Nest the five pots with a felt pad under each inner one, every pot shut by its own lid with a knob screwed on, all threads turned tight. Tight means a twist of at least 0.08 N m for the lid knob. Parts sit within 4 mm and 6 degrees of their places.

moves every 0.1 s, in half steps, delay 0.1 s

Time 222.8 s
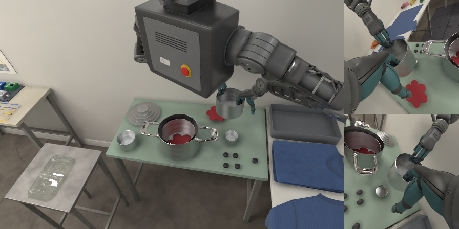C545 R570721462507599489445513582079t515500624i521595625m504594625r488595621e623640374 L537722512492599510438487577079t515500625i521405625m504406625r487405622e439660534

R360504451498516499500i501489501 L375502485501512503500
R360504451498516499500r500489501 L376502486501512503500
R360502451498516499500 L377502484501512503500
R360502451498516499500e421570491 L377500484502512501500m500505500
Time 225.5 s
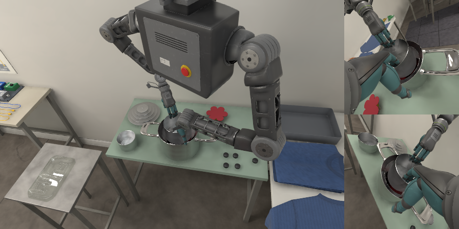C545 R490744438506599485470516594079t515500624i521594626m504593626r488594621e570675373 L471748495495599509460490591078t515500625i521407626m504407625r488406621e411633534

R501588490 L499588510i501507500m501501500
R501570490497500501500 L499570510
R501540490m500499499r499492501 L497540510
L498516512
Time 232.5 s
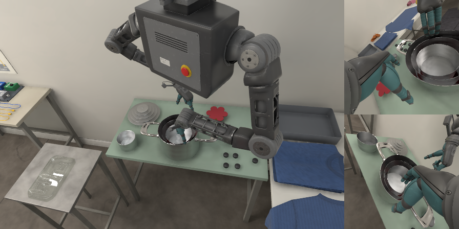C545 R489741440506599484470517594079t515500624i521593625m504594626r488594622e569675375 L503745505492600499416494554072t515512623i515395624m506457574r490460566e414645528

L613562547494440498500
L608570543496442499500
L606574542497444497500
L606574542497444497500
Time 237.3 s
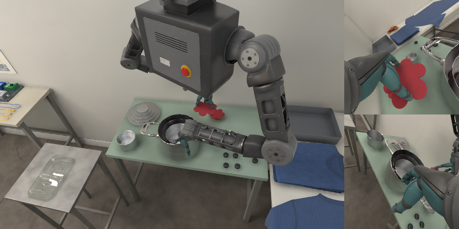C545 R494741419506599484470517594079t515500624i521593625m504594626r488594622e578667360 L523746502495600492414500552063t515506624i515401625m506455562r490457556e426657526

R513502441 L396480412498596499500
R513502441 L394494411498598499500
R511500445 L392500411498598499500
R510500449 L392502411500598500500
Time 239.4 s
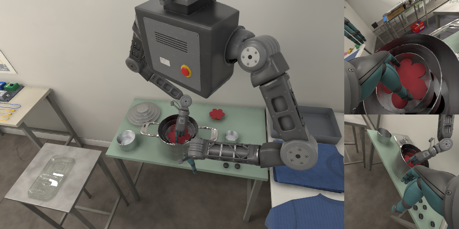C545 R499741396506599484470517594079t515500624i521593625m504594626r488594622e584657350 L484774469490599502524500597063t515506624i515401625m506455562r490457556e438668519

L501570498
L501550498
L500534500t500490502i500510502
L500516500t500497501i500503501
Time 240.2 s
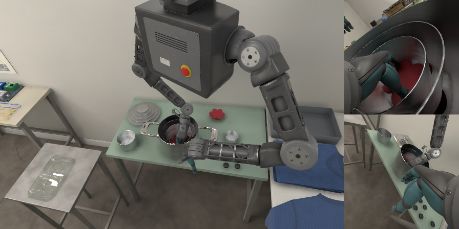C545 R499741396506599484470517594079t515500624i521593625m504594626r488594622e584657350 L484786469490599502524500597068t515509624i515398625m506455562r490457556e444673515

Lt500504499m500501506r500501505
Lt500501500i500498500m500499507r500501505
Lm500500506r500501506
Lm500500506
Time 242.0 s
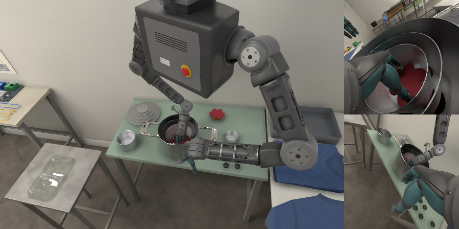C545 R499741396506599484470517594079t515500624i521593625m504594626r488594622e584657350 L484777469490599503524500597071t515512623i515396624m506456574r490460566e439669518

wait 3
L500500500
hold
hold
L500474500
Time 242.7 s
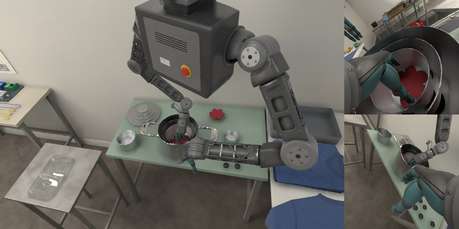C545 R499741396506599484470517594079t515500624i521593625m504594626r488594622e584657350 L484775469490599502524500597071t515512623i515396624m506456574r490460566e439669519

L500444500
L499414502
L497400501
L499392502
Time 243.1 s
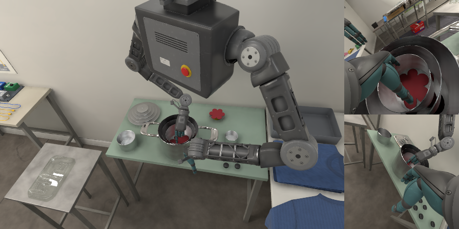C545 R499741396506599484470517594079t515500624i521593625m504594626r488594622e584657350 L484763469490599503524500597071t515512623i515396624m506456574r490460566e433663524

L499394502
L499410502
L499432502
L500462500
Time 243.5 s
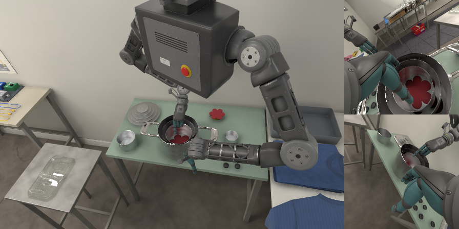C545 R499741396506599484470517594079t515500624i521593625m504594626r488594622e584657350 L484744469490599503524500597071t515512623i515396624m506456574r490460566e428657530

hold
hold
hold
hold
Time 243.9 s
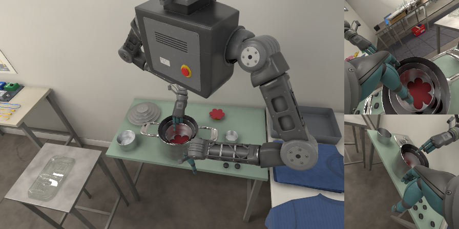C545 R499741396506599484470517594079t515500624i521593625m504594626r488594622e584657350 L484740469490599503524500597071t515512623i515396624m506456574r490460566e428656530

L500500500t500501500i501497499m500500501
Lt500507497i502490496m499496513r500500506
Lt500515492i503484491m498476533r498491529
Lt501520487i505480487m497436538r497453548
Lt500517487i504483486m499421521r494424538
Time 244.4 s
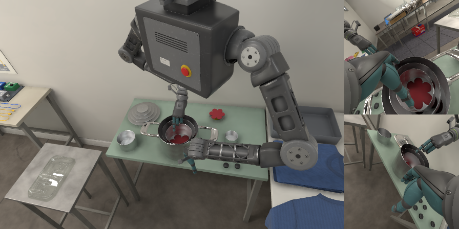C545 R499741396506599484470517594079t515500624i521593625m504594626r488594622e584657350 L484740469490599503524500597096t515526616i518382617m504434607r488451596e428656530

Lt500511491m500440503r496422511
Lt499505495r502455494
Lt497502498m500489495r503483493
Lr503491495
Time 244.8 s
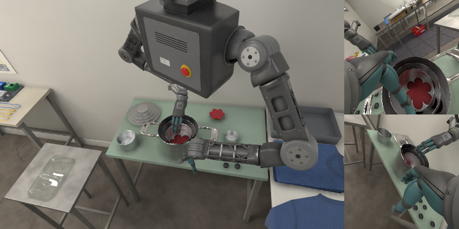C545 R499741396506599484470517594079t515500624i521593625m504594626r488594622e584657350 L484740469490599503524500597096t514536607i521371607m504374610r487376609e428656530

L485500501498502499500t501496504i501505504m500502503r501499501
L461502504498506499500m500504504r500501502
L426504508496512499500t502496504i500504504m500505504
L398506509495518496500t501498500i499500500m500501500
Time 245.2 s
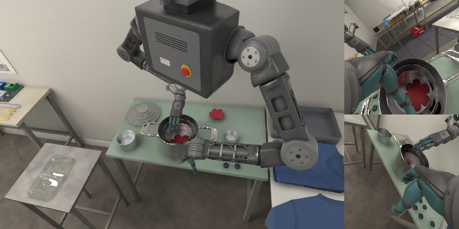C545 R499741396506599484470517594079t515500624i521593625m504594626r488594622e584657350 L477741470490600502528501596096t515532611i521375611m504375613r488375609e424652532

L379506510494522498500t500496502i500501501m500501500
L373506510494522498500t500499500
L375508510492522498500t500498501i500502502m500501501
L372508514492522498500t500496502i500504502m500502501
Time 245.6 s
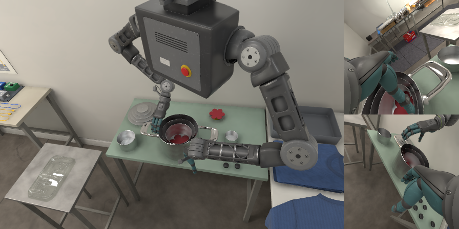C545 R499741396506599484470517594079t515500624i521593625m504594626r488594622e584657350 L452742472492600499542505591096t515530612i521376612m504376613r488375610e416640535

L372508512494522498500t500494504i500505503m500503502
L374506512494522498500t500502499i500499500m500499500
L375506510494522500500t500502499i500500501m500499500
L372508512494522500500t500504497i500497498
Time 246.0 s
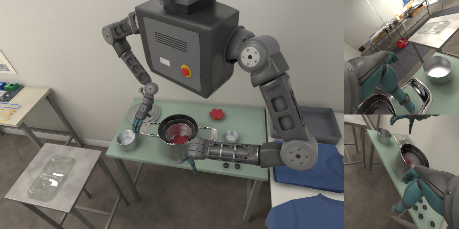C545 R499741396506599484470517594079t515500624i521593625m504594626r488594622e584657350 L426744474493600495556508583096t515529613i521378613m504376614r488375610e411629537

L381524510494520500500t500502499m500499500
L392548509494518500500
L414576506494514500500
L434596504496512501500
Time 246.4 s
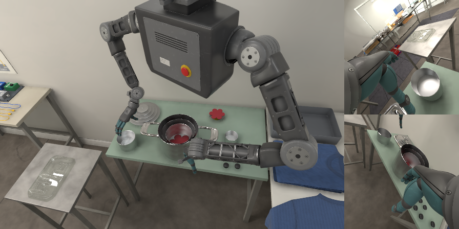C545 R499741396506599484470517594079t515500624i521593625m504594626r488594622e584657350 L404752475492599492566512574096t515530612i521376612m504375614r488375610e410630535

L458596501498508499500
L477580501
L489552501500502500500
L497526501
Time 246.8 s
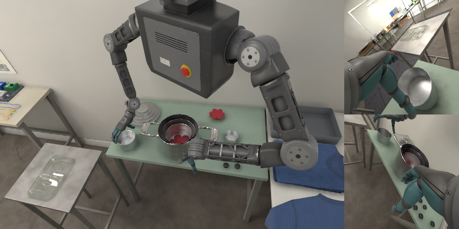C545 R499741396506599484470517594079t515500624i521593625m504594626r488594622e584657350 L398768476492599491569512572096t515531612i521376612m504375614r488375610e413642529

hold
hold
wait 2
L498518512
L497536522
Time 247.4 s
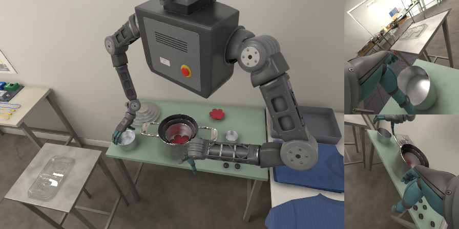C545 R499741396506599484470517594079t515500624i521593625m504594626r488594622e584657350 L398769476492599491569512571096t515531612i521376612m504375614r488375610e413644528

L498546525
L500542519
L499532510
L501524504t500496503i500505504m500507505r500506505
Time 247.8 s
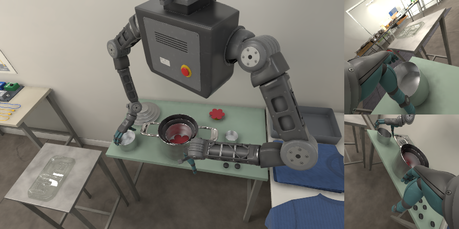C545 R499741396506599484470517594079t515500624i521593625m504594626r488594622e584657350 L398778480492599491569512571096t515531612i521376612m504375614r488375610e416649526

L500514500t500490507i500511509m500513509r500512509
L499508502t500492506i500504504m500506504r500505504
L498504499t500503498i500506504m500506504r500506504
Lt501499499i500505501m500502499r500504502
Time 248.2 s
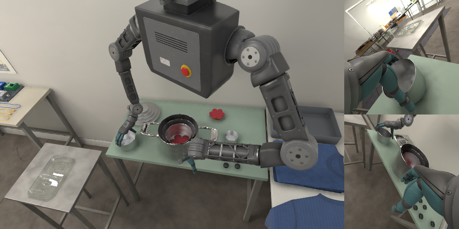C545 R499741396506599484470517594079t515500624i521593625m504594626r488594622e584657350 L398780481492599491569512571096t514525616i521381617m504382619r488383616e417651525

L500504500t501492503i500510504m500505501r500505503
Lt501482508i500510504m500504500
Lt500485507m500504501
Lt501484506i499512505m500508503r500505502
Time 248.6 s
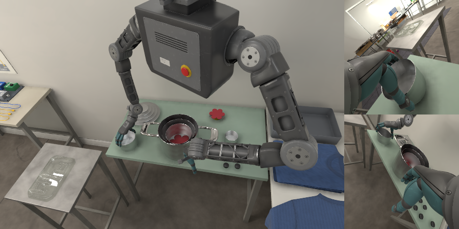C545 R499741396506599484470517594079t515500624i521593625m504594626r488594622e584657350 L397780480492599491569512571096t515522617i521385619m504385620r488387619e417651525

Li499514505m500509503
Lt502486504i499515505m500509503r500506502
Li499514505
hold
hold
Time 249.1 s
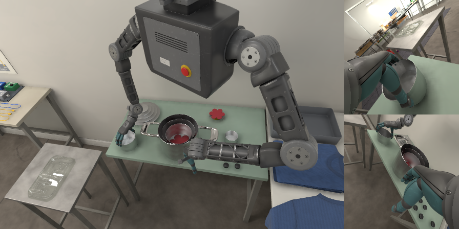C545 R499741396506599484470517594079t515500624i521593625m504594626r488594622e584657350 L397780480492599491569513571096t515518619i521386619m504387621r487390620e417651525

L501486503
L501464503t500489503m501509502r501505502
L501432503
L502406501t497489503
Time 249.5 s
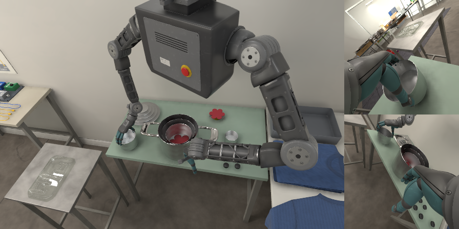C545 R499741396506599484470517594079t515500624i521593625m504594626r488594622e584657350 L398774481492599491569512571096t517517620i521388620m504388622r487391620e415645528

L509382499
L518372497t496489503m500507501r501505501
L526368498
L534370498
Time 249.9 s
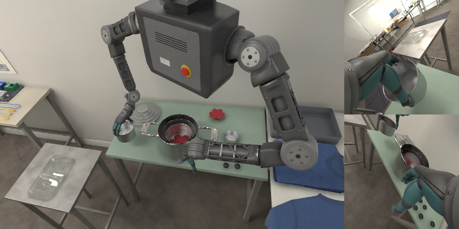C545 R499741396506599484470517594079t515500624i521593625m504594626r488594622e584657350 L401750480492599491569512571096t516518620i521388620m504388622r487391620e410626538

L550378495
L568396490
L597432485t495490502m501507501
L617466483
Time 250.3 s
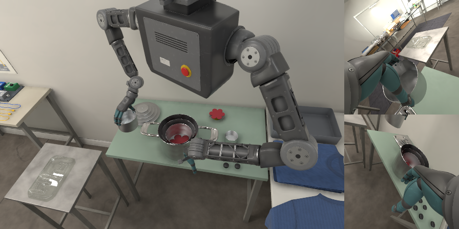C545 R499741396506599484470517594079t515500624i521593625m504594626r488594622e584657350 L414729479492599491569512571096t516518620i521388620m504388622r487391620e410613542

L632488481500500500500
L634496482
L634498482
L634498482
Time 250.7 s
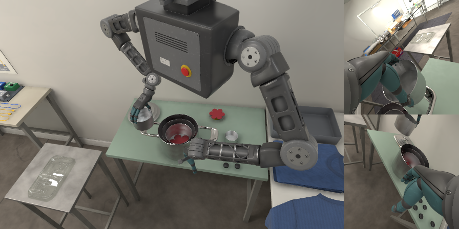C545 R499741396506599484470517594079t515500624i521593625m504594626r488594622e584657350 L441728475491599491569512571096t515518620i521388620m504388622r487391620e413628540

L632498481
L632502481
L629508483
L625518483
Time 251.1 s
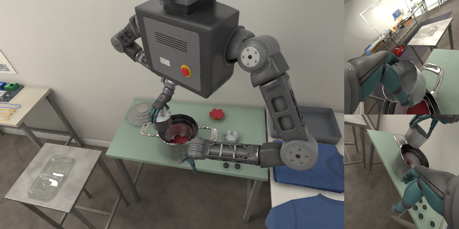C545 R499741396506599484470517594079t515500624i521593625m504594626r488594622e584657350 L464728472491599491569513572096t515518620i521388620m504388622r487391620e420643537

L599544486t497491502i499511504r501506502
L569570488
L532578493
L511566497t497492502r501507502
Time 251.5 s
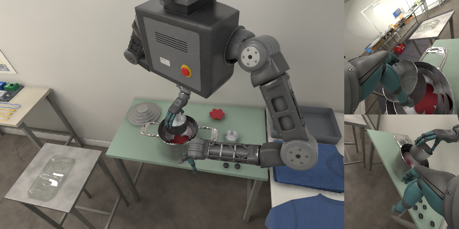C545 R499741396506599484470517594079t515500624i521593625m504594626r488594622e584657350 L483740470491599491568513572096t515518620i521388620m504388622r487391620e436662530

L500538500
L497514501
hold
hold
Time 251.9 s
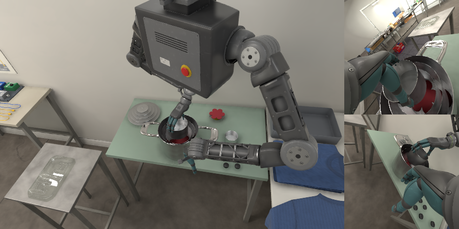C545 R499741396506599484470517594079t515500624i521593625m504594626r488594622e584657350 L483745470491599491568512572096t515518620i521388621m504388622r487391621e437663528

hold
L500516500505500497500i499510503r501508502e499506489
L500536500508500496500e502512482
L501554498508500496500
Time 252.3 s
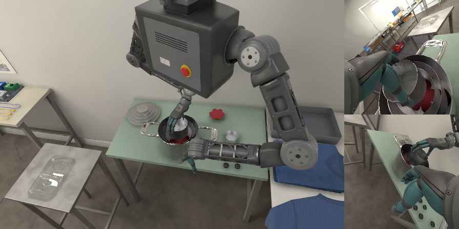C545 R499741396506599484470517594079t515500624i521593625m504594626r488594622e584657350 L483749470493600494569510572096t515518620i521388620m504388622r487392621e437664527

L502560501
L502558501
L501548498
L500526500
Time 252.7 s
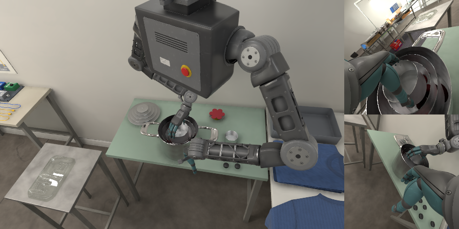C545 R499741396506599484470517594079t515500624i521593625m504594626r488594622e584657350 L483760470493600496569508572096t515518620i521388620m504388622r487392621e440668523

hold
L500498500
hold
hold
L500510500
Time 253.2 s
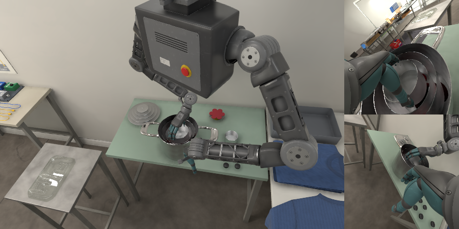C545 R499741396506599484470517594079t515500624i521593625m504594626r488594622e584657350 L483761470493600496569508572096t515518620i521388620m504388622r487392621e441668523

L499520502
L500530500
L500532500
L500536500
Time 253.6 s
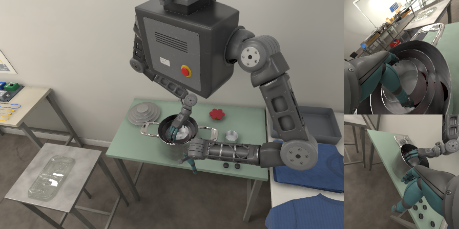C545 R499741396506599484470517594079t515500624i521593625m504594626r488594622e584657350 L483766470493600496569508572096t515518620i521388620m504388622r487392621e443670521

L500534500t498492502i498509503m501508502
L500530500
L499522497t502494502i499507502m500506501r501506502
L501512498t498498501i500502501m500502500r500502501
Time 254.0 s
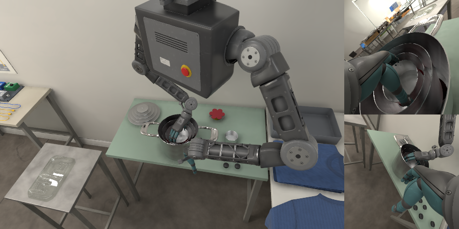C545 R499741396506599484470517594079t515500624i521593625m504594626r488594622e584657350 L483773470493600495569508572096t516518620i521388620m504389622r487392621e445672519

Lt498501499i500499499m500499499r500499499
Lt498501499i500499499m500498499r500498499
hold
Lm500499499
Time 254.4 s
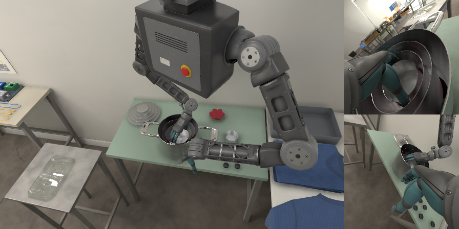C545 R499741396506599484470517594079t515500624i521593625m504594626r488594622e584657350 L483774470493600495569508572096t515520619i521386619m504388621r487390620e445672519

R500500500 Lm500499499
hold
Lm500498499
Lt499501499
L498498499
L498488499
L500476500m501497499
L500464500t499501500
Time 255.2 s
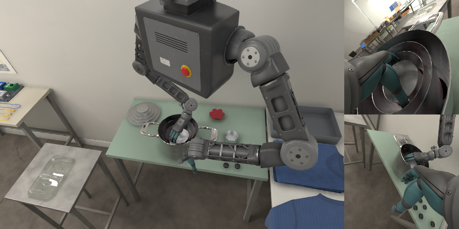C545 R499741396506599484470517594079t515500624i521593625m504594626r488594622e584657350 L483772470493600496569508572096t515520618i521386619m504388621r487390620e445671519

L499458502
L499450502m500496499
L499450502t500501500m499500500r500496497
L500466500t501500500
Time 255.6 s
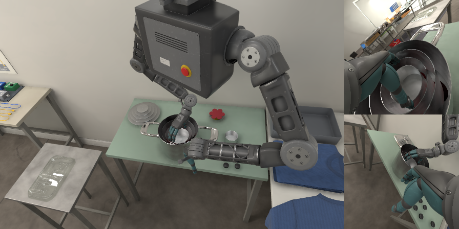C545 R499741396506599484470517594079t515500624i521593625m504594626r488594622e584657350 L483762470494600496569508572096t514521618i521386619m504384620r487389619e441668523

L500486500
Lr500498499
hold
Li500499500
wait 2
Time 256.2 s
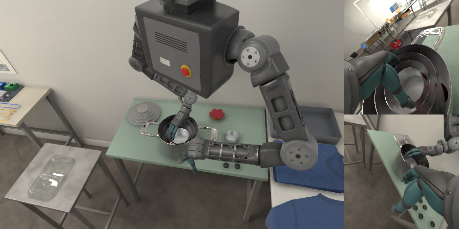C545 R499741396506599484470517594079t515500624i521593625m504594626r488594622e584657350 L483760470493600496569508572096t515520618i521385619m504385620r487385617e440668523

L500478500
L500454500
L499430502
L499420502
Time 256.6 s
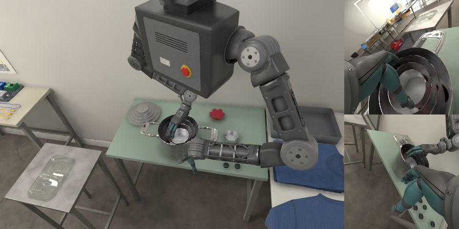C545 R499741396506599484470517594079t515500624i521593625m504594626r488594622e584657350 L483753470494600496569508572096t515520618i521385619m504385620r487385617e438665526

L499426502
L499442502
L500468500
hold
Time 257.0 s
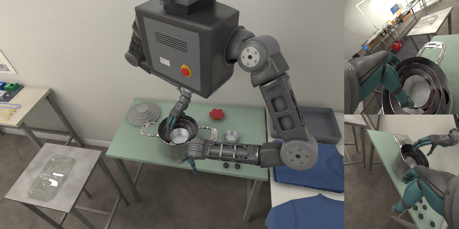C545 R499741396506599484470517594079t515500624i521593625m504594626r488594622e584657350 L483741470494600496569507572096t515520618i521385619m504385620r487385617e435662529

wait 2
Li500501501m500501501
Lt500499501i498503502m500519502r500509502
Lt500496503i496506503m501549491r500539501
Lt500493504i495508504m502563469r502566479
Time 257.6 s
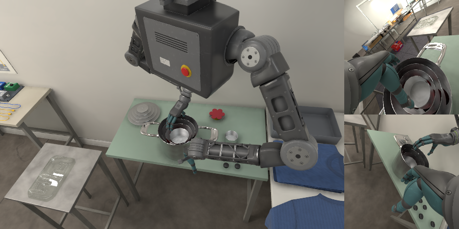C545 R499741396506599484470517594079t515500624i521593625m504594626r488594622e584657350 L483741470494600496569508572096t515520619i520387620m504396622r487390618e435662529

Lt500492504i496506503m502550455r503563454
Lt500495502m502524468r500536454
Lm501506486r500510469
Lm500502493r501501488
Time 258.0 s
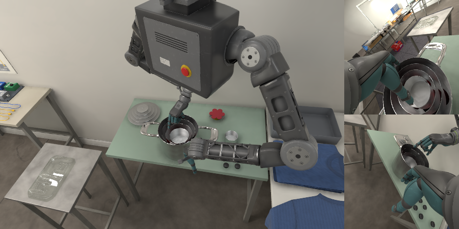C545 R499741396506599484470517594079t515500624i521593625m504594626r488594622e584657350 L483741470494600496569508572073t515512623i515394624m506456580r489460575e435662529

Lm500500495r501500494
L512500508500488500500t500491502i500510502m500500496
L532502525502466501500
L555506545501440503500t500492501
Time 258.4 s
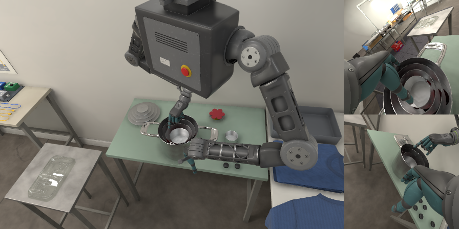C545 R499741396506599484470517594079t515500624i521593625m504594626r488594622e584657350 L484741471494600495565508576065t515508624i515400625m506456575r490460566e435661530

L575508560503416503500t500494501i500504501m500500499
L589510570503402503500t500498500i499500500
L593510572503396503500t500495501i500507501r500500499
L594512574503396503500t500488501i500514501m500500497r500500497
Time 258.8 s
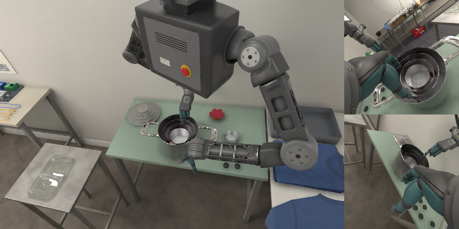C545 R499741396506599484470517594079t515500624i521593625m504594626r488594622e584657350 L499742483495600494512506599056t515501625i515405626m506456574r490460566e431658531

L593518572503396503500t500502499i500498499m500500501r500500501
L593532572503396503500t500498500i500500499m500501500r500500501e489514469
L589548569503400503500t500508499i500490499m500500502r500500502e499528456
L587564564501404503500e511540445
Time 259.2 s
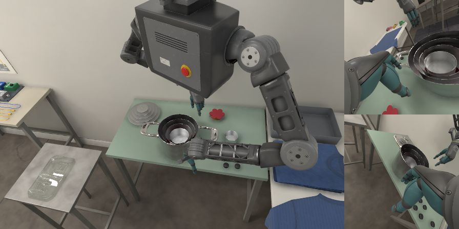C545 R499741396506599484470517594079t515500624i521593625m504594626r488594622e584657350 L518747498497600494444504583050t515498625i515409626m506457574r490460566e429660526

L583574562501408503500t500504499e525548436
L579578561501410503500e536556426
L581578562501412503500e551560411
L581578562501412503500
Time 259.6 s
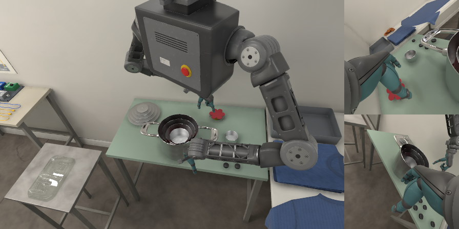C545 R499741396506599484470517594079t515500624i521593625m504594626r488594622e584657350 L534761511500600493406502533057t515502624i515404626m506456574r490460566e436671512

L579576561501414503500
L564572548501426504500
L543562530501450503500
L523544514501474503500
